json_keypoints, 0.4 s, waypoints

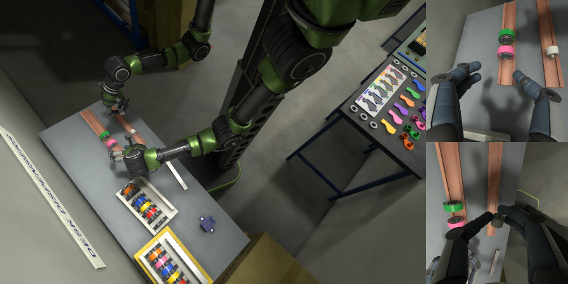R 492 -134 979, -9 -9 -99, -86 -50 13, 12, tips 0 -15 144, 12 9 145, -12 19 147. L 540 45 940, 50 -57 -66, -87 -34 -37, 55, tips 0 37 145, 12 -35 146, -12 -35 147. Base. Camera 483 514 1916, -32 -34 -89, -90 39 17
{"right": {"points": [503.3, -123.1, 1097.6, 505.8, -126.3, 976.6, 478.1, -142.4, 980.8], "thumb": [0.0, -15.4, 144.3], "index": [11.5, 9.3, 144.5], "middle": [-11.5, 18.7, 146.8]}, "left": {"points": [480.5, 113.0, 1019.0, 507.9, 32.4, 926.6, 572.6, 57.6, 953.9], "thumb": [0.0, 36.6, 145.2], "index": [11.5, -35.0, 146.4], "middle": [-11.5, -35.2, 146.5]}, "base": [0.0, 0.0, 0.000]}

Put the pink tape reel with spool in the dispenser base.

{"right": {"points": [590.0, -122.6, 1132.8, 560.1, -149.8, 1019.4, 545.9, -161.2, 1027.6], "thumb": [0.0, -9.6, 142.4], "index": [11.5, 9.2, 144.6], "middle": [-11.5, 9.2, 143.8]}, "left": {"points": [495.8, 44.4, 998.8, 520.1, -37.0, 906.2, 586.1, -12.3, 932.2], "index": [11.5, -34.6, 146.4], "middle": [-11.5, -35.1, 146.6]}, "base": [-0.1, 0.1, 0.000]}
